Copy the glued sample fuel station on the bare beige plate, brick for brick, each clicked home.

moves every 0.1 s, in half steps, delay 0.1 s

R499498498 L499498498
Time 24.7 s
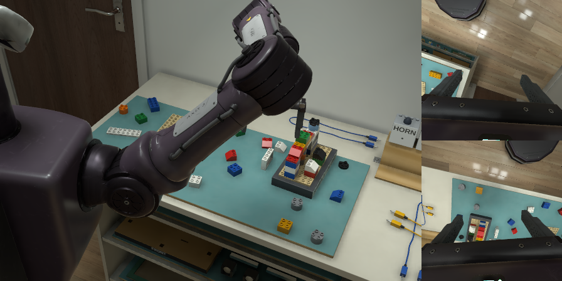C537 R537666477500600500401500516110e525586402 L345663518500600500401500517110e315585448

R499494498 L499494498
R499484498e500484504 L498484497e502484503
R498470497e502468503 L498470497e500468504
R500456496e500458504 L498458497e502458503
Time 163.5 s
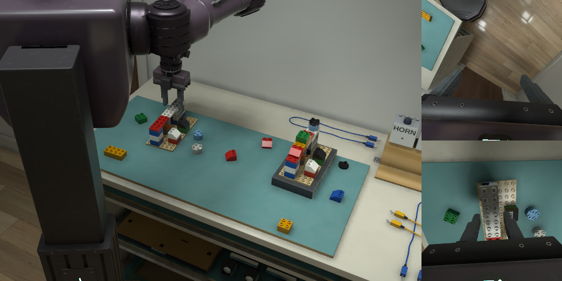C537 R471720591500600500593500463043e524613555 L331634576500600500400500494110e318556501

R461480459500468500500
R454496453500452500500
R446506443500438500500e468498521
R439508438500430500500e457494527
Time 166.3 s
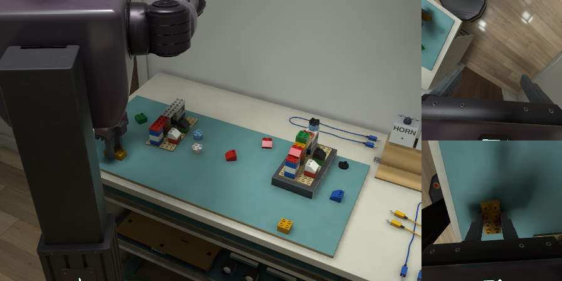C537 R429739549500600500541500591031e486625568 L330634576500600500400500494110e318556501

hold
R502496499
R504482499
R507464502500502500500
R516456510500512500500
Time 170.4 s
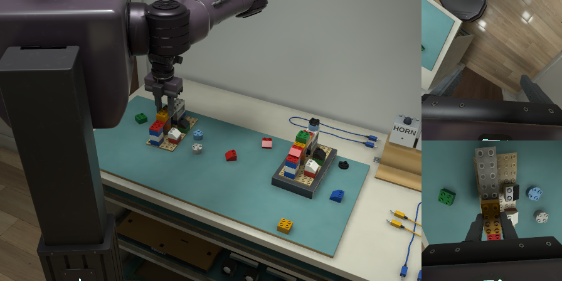C537 R466722579500600500592500461031e525615554 L330634576500600500400500494110e318556501

R505524496
hold
hold
R503512497500500500510
R502502499500500500512
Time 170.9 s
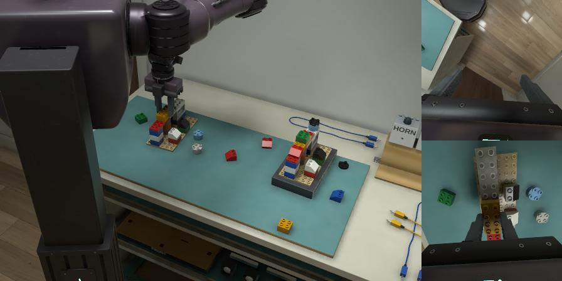C537 R466722579500600500592500461031e525615554 L330634576500600500400500494110e318556502

R500500497
hold
hold
hold
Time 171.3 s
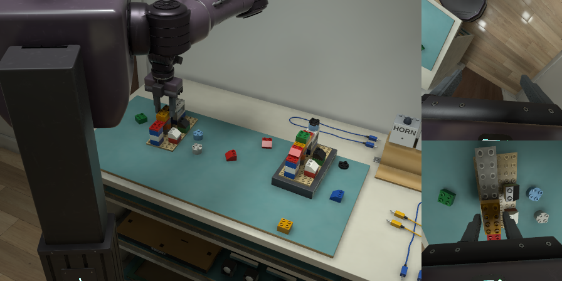C537 R466722579500600500592500461043e526615554 L331634576500600500400500494110e318556501

hold
R502496499
R502482499
R502466499
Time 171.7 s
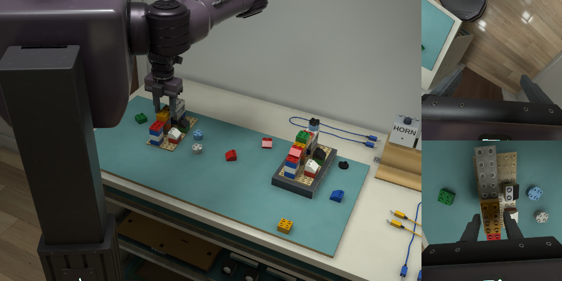C537 R466720579500600500592500461043e526615553 L331634576500600500400500494110e318556501

R513458497e514474491
R528460493
R551476490500496500500
R573498485500492500500
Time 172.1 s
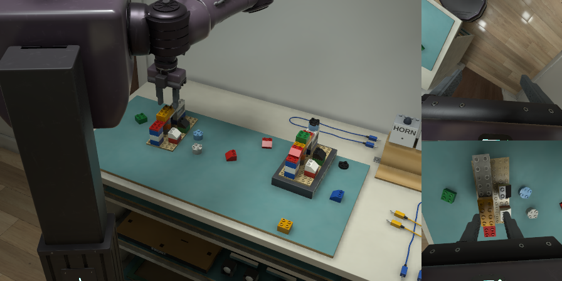C537 R472713578500600500593500462043e532610548 L330634576500600500400500494110e318556501

R594512483500490500500
R607520480500488500500
R614524479500486500500
R613524477500486500500
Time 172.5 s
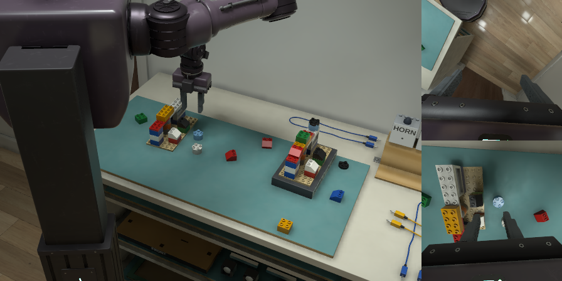C537 R495717574500600500596500471043e545611532 L331634576500600500400500494110e318556501

R613522477500486500500
R614522479500486500500
R616524478500486500500
R614522479502488499500
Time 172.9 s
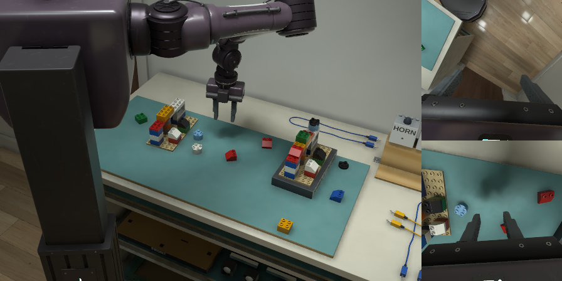C537 R520722569499600500598501481043e552613515 L331634576500600500400500494110e318556501

R610522480502488499500
R601522482500488500500
R585524484499490498500
R565528488500494497500
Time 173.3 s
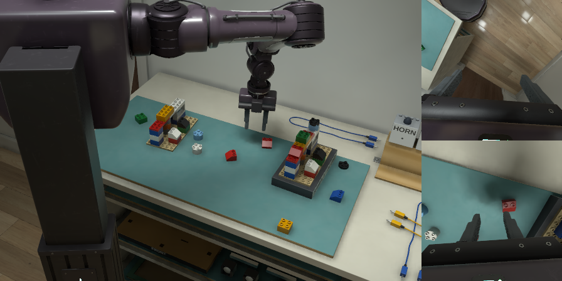C537 R540727566499600500599501489043e554613507 L331634576500600500400500494110e318556501

R539532491
R519530495
R506518498
hold
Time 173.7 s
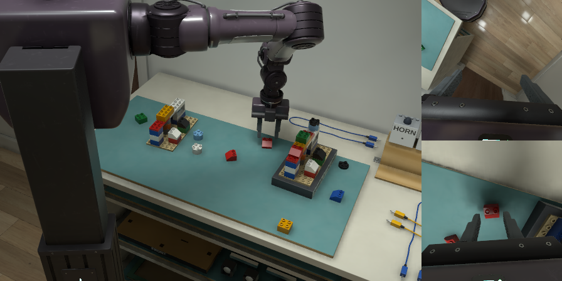C537 R548734565500600500600500490043e554614509 L331634576500600500400500494110e318556501

hold
hold
hold
hold
hold
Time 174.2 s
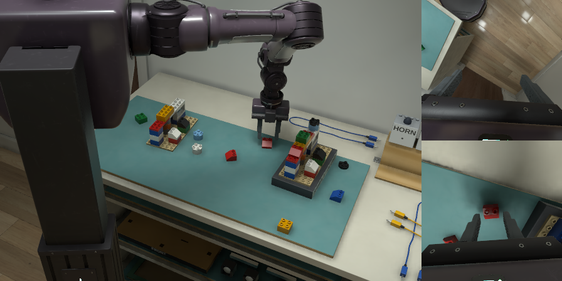C537 R548734565500600500600500490043e554614509 L331634576500600500400500494110e318556501

hold
R497506500500498500500
R497514500
R499520498
R499520498
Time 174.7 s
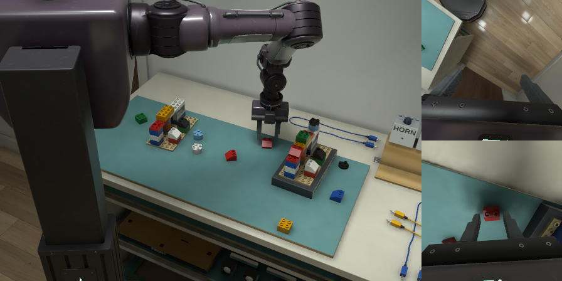C537 R548737565500600500600500491043e553615511 L331634576500600500400500494110e318556501

R499514498
R499508496500500500460
R499502496500500500460
R497500497500500500460
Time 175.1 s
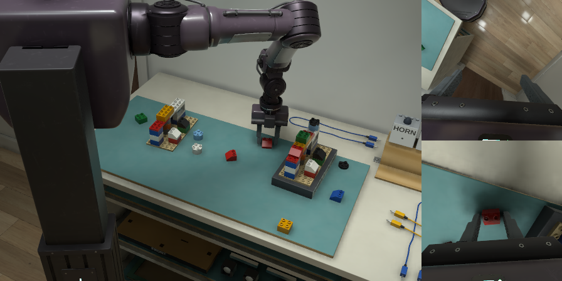C537 R548739565500600500600500491043e553616513 L331634576500600500400500494110e318556501

hold
R499498498500500500469
hold
R499494498
R496480498
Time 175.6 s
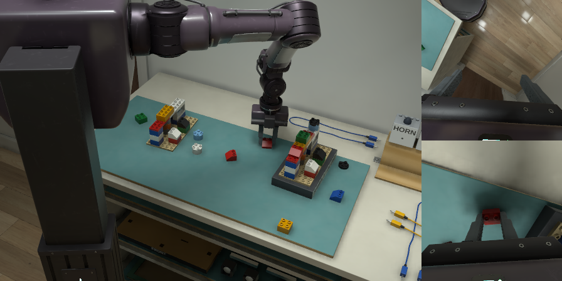C537 R548739565500600500600500491031e553616513 L331634576500600500400500494110e318556501

R489462499
R466456499500502500500
R443456500500504500500
R418460500500508500500
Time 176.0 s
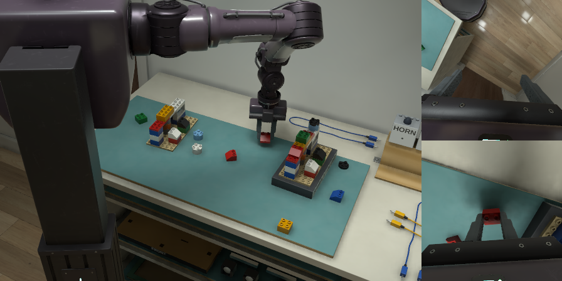C537 R543732565500600500600500490031e554614508 L331634576500600500400500494110e318556501

R399464503500512500500
R386464503500512500500
R380464502500512500500
R380464502500514500500
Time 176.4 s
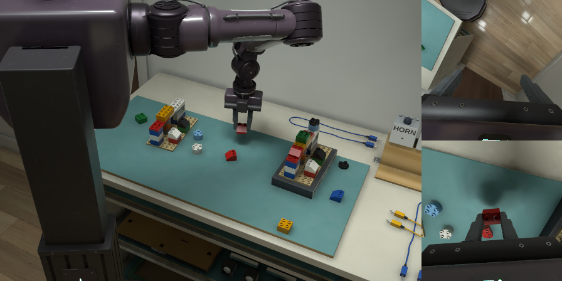C537 R521724566500600500598500482031e553614513 L331634576500600500400500494110e318556501

R380464502498514501500
R382464501498512501500
R382464501500512500500
R383464502500514500500
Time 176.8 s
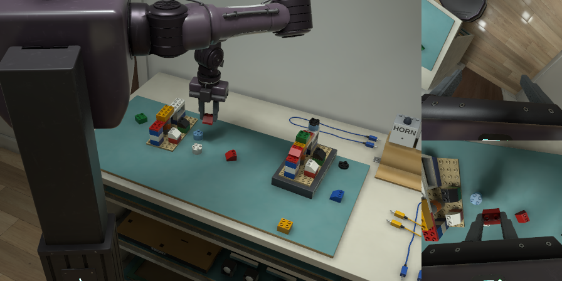C537 R495716567500600500596500472031e547615529 L331634576500600500400500494110e318556501

R383464502500514500500
R393470502500512500500
R408478501500510500500
R430496500500508500500e445504556
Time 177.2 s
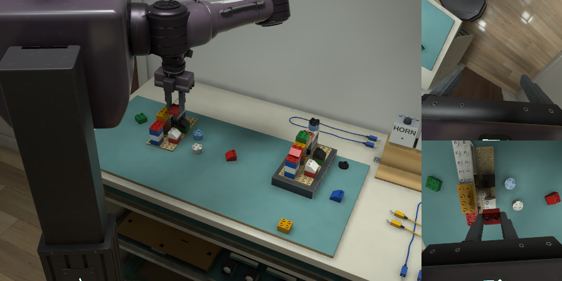C537 R471709568500600500593500463031e534616546 L331634576500600500400500494110e318556501

R450514499e456504541
R474526500
R493530498
R503520497
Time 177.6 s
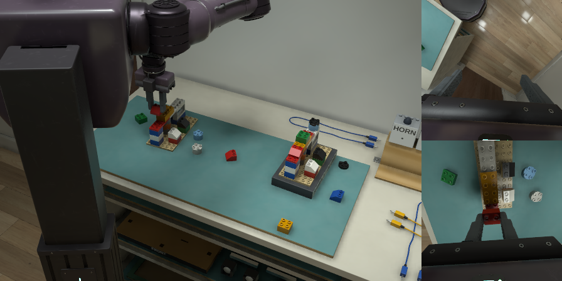C537 R461713568501600500592499461031e527618552 L330634576500600500400500494110e318556501

hold
hold
hold
hold
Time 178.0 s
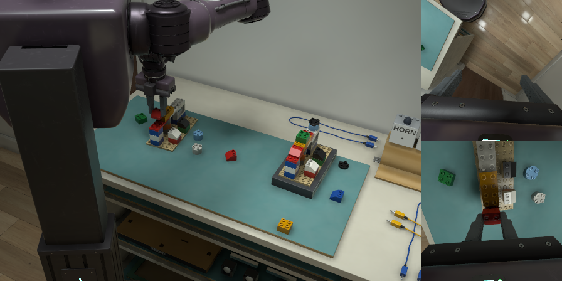C537 R461715568500600500592500461031e528618552 L331634576500600500400500494110e318556501

hold
hold
R503500497
hold
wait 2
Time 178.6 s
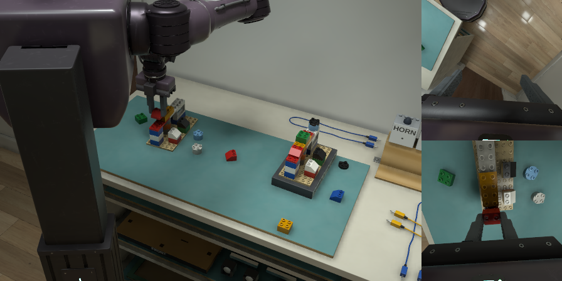C537 R462715568500600500592500461031e528618551 L331634576500600500400500494110e318556501

R500502497
R500508497
R502520499
R502526499
R502522499
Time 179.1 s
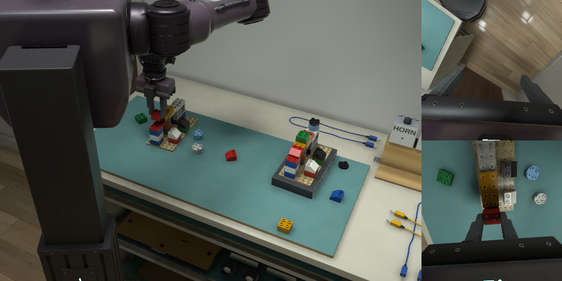C537 R462717568500600500592500461031e527619552 L331634576500600500400500494110e318556501

R500514500
R502506499
R504502499
R502500499
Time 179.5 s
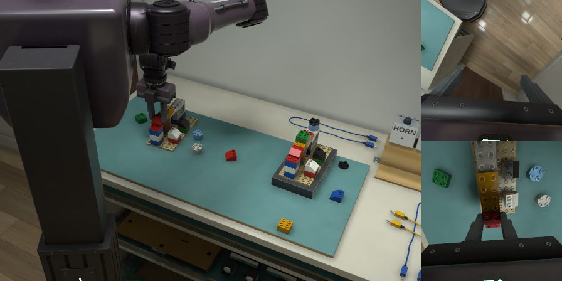C537 R462721568500600500592500461031e527621552 L331634576500600500400500494110e318556501

R500500500
hold
R503500500
hold
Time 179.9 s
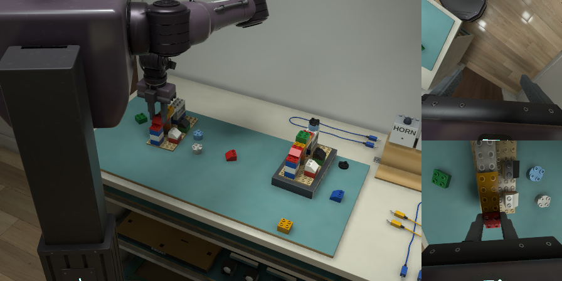C537 R462721569500600500592500461031e527621552 L331634576500600500400500494110e318556501

R503504497
R502510496
R503516497
R503516497
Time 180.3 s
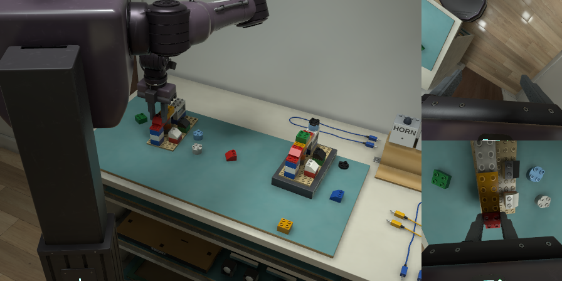C537 R462721569500600500592500461031e527622552 L330634576500600500400500494110e318556501

hold
hold
R502506496500500500510
R500500497500500500512
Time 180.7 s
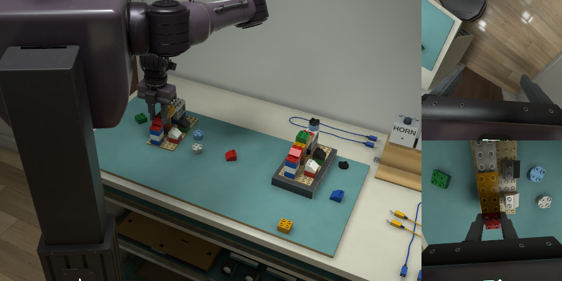C537 R462722569500600500592500461031e527622552 L330634576500600500400500494110e318556501

hold
hold
hold
hold
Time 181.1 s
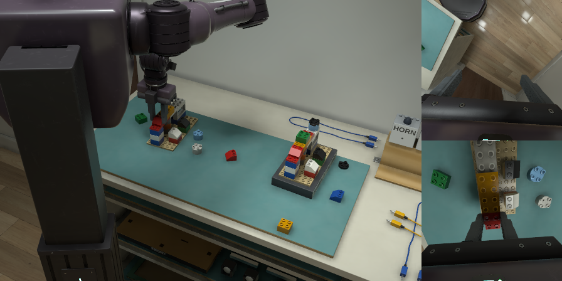C537 R462722569500600500592500461031e527622552 L331634576500600500400500494110e318556501

hold
hold
hold
R502496499
R502480499
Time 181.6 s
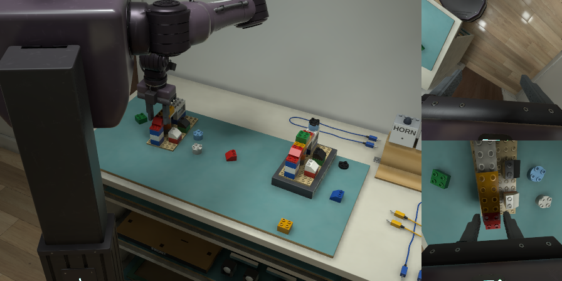C537 R462722569500600500592500461043e527622552 L331634576500600500400500494110e318556501

R503464497
R515458493500502500500
R533464486500508500500
R555484479500522500500
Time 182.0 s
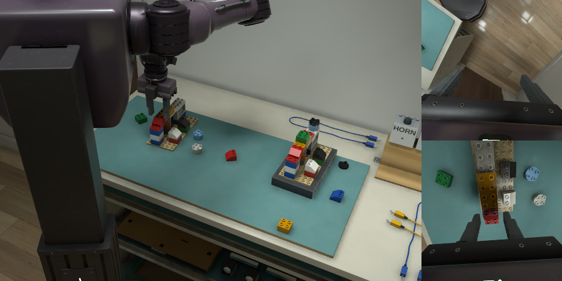C537 R464715568500600500592500460043e531618548 L330634576500600500400500494110e318556501

R574506471500540500500
R595522464500554500500
R609528460500560500500
R612532457500562500500
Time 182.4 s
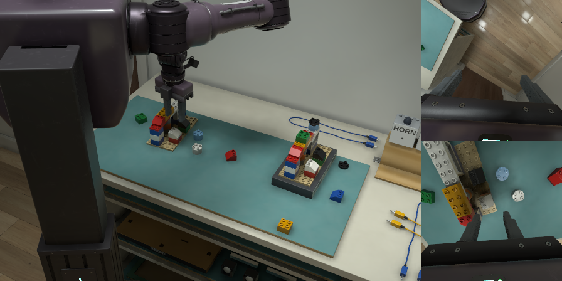C537 R482717562500600500574500432043e545618530 L331634576500600500400500494110e318556501

R612532457500564500500
R611532459500564500500
R603532462500558500500
R587532468500546500500
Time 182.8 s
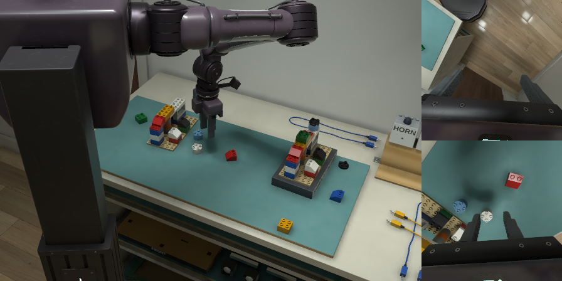C537 R506724553500600500534500406043e554615508 L331634576500600500400500494110e318556501

R567534474502534499500
R540536483502518499500
R521534491
R507522496
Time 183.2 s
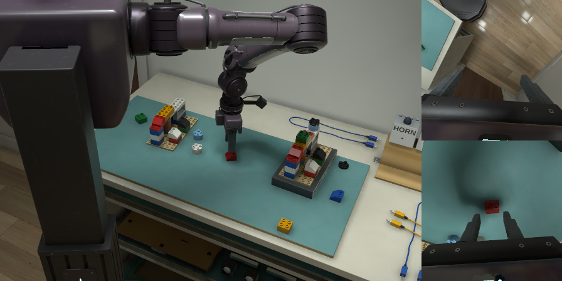C537 R519732548500600500513500401043e555614503 L331634576500600500400500494110e318556501

hold
R499498498
hold
hold
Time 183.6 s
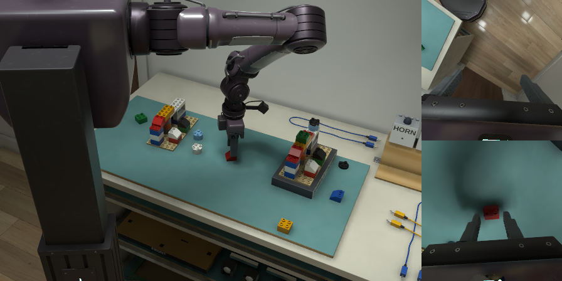C537 R520734548500600500514500401043e555614503 L331634576500600500400500494110e318556501

hold
R497498500
hold
hold
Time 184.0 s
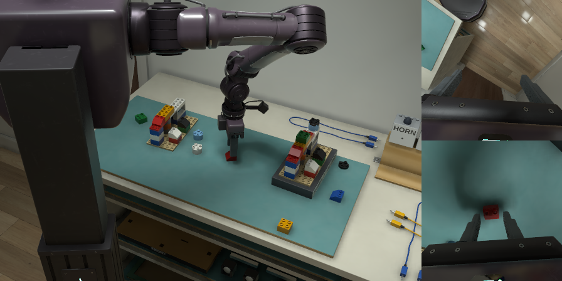C537 R519734548500600500514500401043e555614503 L331634576500600500400500494110e318556501

hold
R499508498
R497516500
R498520501
R500520500
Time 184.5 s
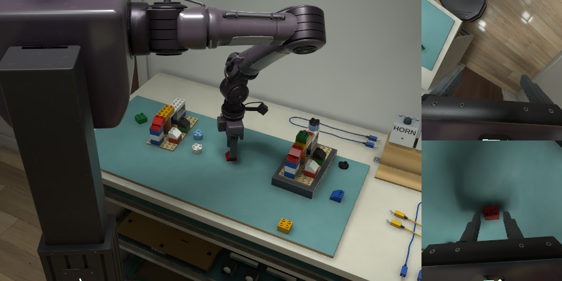C537 R519736548500600500514500401043e554616506 L331634576500600500400500494110e318556501

R500516497
R499510496500500500460
R497502497500500500460
R499500498500500500460
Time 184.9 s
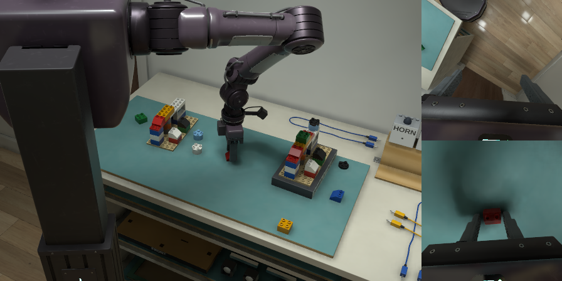C537 R519740548500600500514500401043e554617507 L331634576500600500400500494110e318556501

hold
hold
R500498497500500500469
R499494498
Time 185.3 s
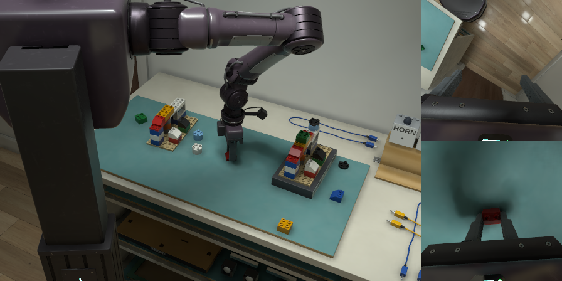C537 R519740548500600500514500401031e554617507 L331634576500600500400500494110e318556501

R497480500
R493464504
R482458512500510500500
R471460524500524500500
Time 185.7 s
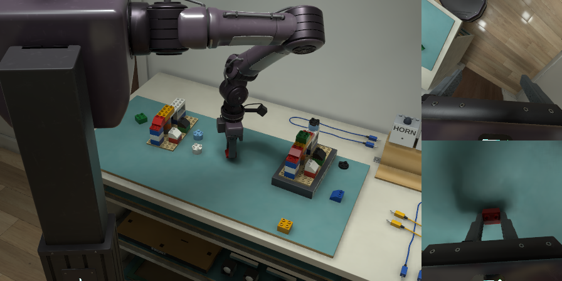C537 R518734549500600500513500401031e554615505 L331634576500600500400500494110e318556501

R463466530500538500500
R457470533499550498500e493504545
R454472538499562498500e487504554
R452472542500568500500e483508555
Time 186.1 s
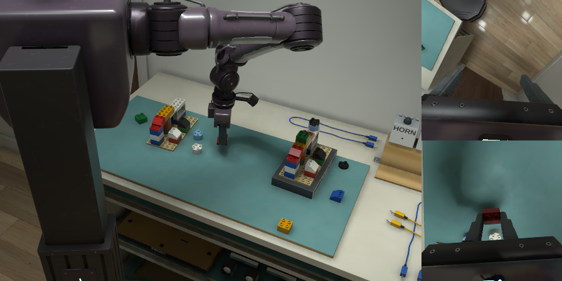C537 R510727556500600500481500402031e552616513 L331634576500600500400500494110e318556501

R448472540500572500500e480508558
R447470543500572500500e478504559
R447470543500572500500
R447472543500572500500
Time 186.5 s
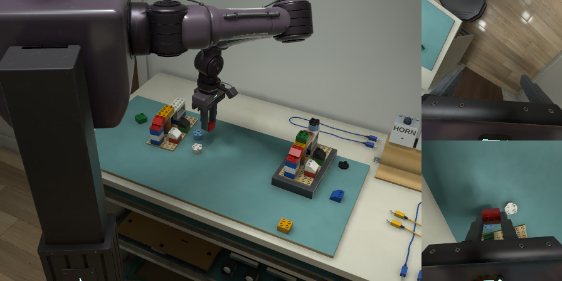C537 R499721566500600500433500426031e548617525 L331634576500600500400500494110e318556501

R448472540500572500500
R449472542500572500500
R449472542500572500500
R449472542500570500500
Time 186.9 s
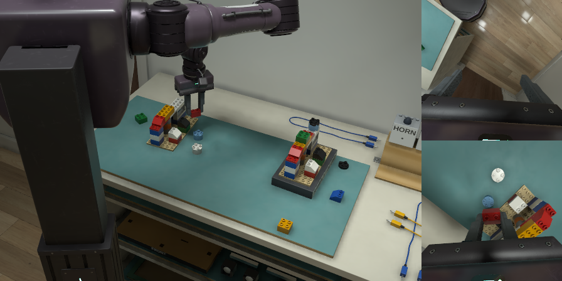C537 R487715576500600500404500471031e542619536 L331634576500600500400500494110e318556501

R452474539500566500500e462498549
R457476535500560500500
R463482530502552499500
R466490525502544499500
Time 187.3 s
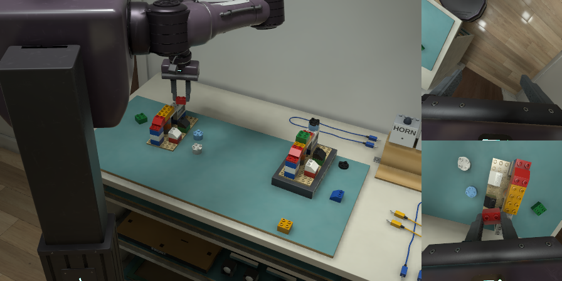C537 R477710585500600500402500519031e534619546 L331634576500600500400500494110e318556501

R469502522501530502500
R474514521501518502500
R485524513
R497528503500502500500
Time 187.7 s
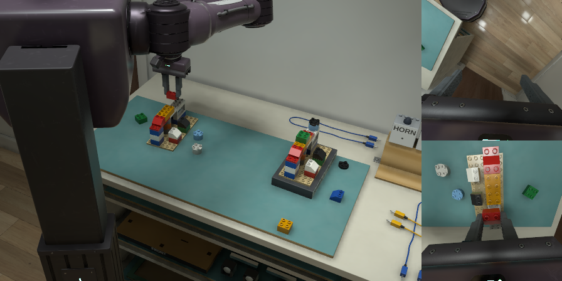C537 R471711590500600500408500539031e529621550 L331634576500600500400500494110e318556501

R503518497
hold
hold
hold
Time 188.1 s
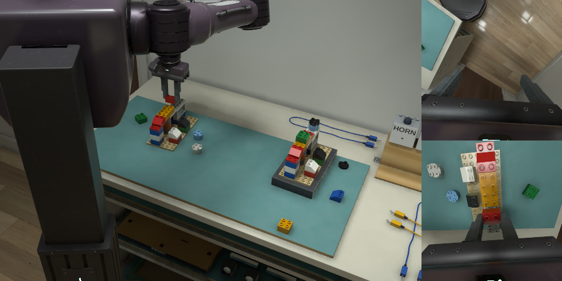C537 R471715590500600500408500539031e529622550 L331634576500600500400500494110e318556501

hold
hold
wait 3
R502502499
R503508500
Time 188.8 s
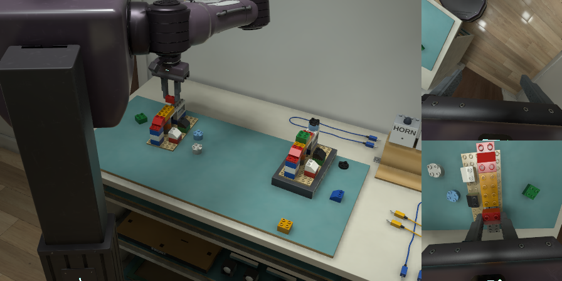C537 R471715590500600500408500539031e529622550 L331634576500600500400500494110e318556501

R503520500
R502528499
R502522496
R502512496
